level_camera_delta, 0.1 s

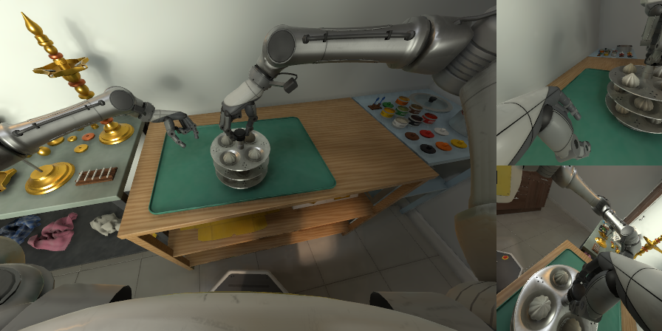R -25 328 393, 2 100 0, -96 2 -26, 23, tips 15 30 134, 26 71 135, 6 69 135, -11 45 64. L -225 429 477, 40 86 -30, -60 0 -80, 28, tips 14 -20 134, 16 -81 135, 7 -47 80, -11 -43 71. Camera 537, 0 78 63, 100 0 0

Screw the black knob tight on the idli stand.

R500500499501548501485t501521494i498489497m500491497r500501497 L500500500t500500500i500500500m500501499r500500500
